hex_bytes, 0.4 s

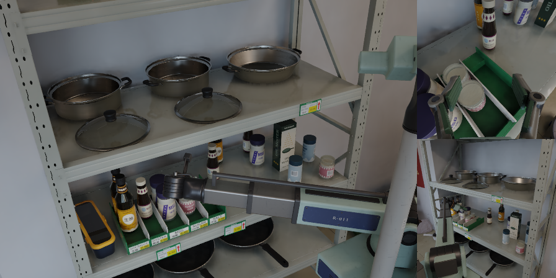R -99 908 1232, 22 52 83, 97 0 -26, 77. Base. Camera 1075, -2 51 86, 100 5 0

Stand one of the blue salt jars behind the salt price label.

958BBFAE766F81C8EA315800800800
